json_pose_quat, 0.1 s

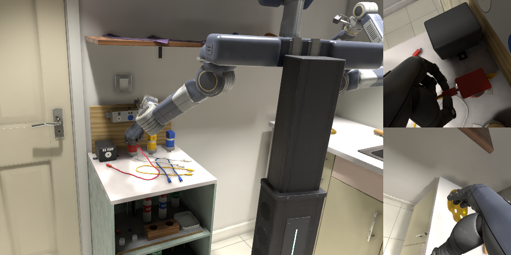R 370 -438 539, 0 0 -100, 100 0 0, 96, tips 15 -12 123, 21 106 124, 4 106 125, -13 107 122, -28 104 102. L 591 429 78, 35 -25 -90, 26 -90 35, 1, tips 17 -35 106, 19 -57 108, 6 -45 62, -10 -43 56, -22 -42 51. Base. Camera -856 520 640, 92 -24 -31, -23 -97 6
{"right": {"position": [0.370, -0.438, 0.539], "rotation": [0.000, -0.707, -0.707, 0.000], "gripper": 0.096, "thumb": [0.015, -0.012, 0.123], "index": [0.021, 0.106, 0.124], "middle": [0.004, 0.106, 0.125], "ring": [-0.013, 0.107, 0.122], "little": [-0.028, 0.104, 0.102]}, "left": {"position": [0.591, 0.429, 0.078], "rotation": [0.155, 0.962, 0.163, 0.157], "gripper": 0.001, "thumb": [0.017, -0.035, 0.106], "index": [0.019, -0.057, 0.108], "middle": [0.006, -0.045, 0.062], "ring": [-0.010, -0.043, 0.056], "little": [-0.022, -0.042, 0.051]}, "base": [0.000, 0.000, 0.000]}

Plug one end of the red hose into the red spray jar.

{"right": {"position": [0.372, -0.438, 0.538], "rotation": [0.001, -0.707, -0.707, 0.000]}, "left": {"position": [0.603, 0.429, 0.079], "rotation": [0.155, 0.962, 0.160, 0.159], "gripper": 0.000, "thumb": [0.020, -0.048, 0.099], "index": [0.021, -0.044, 0.100], "middle": [0.006, -0.045, 0.063], "little": [-0.021, -0.041, 0.051]}}
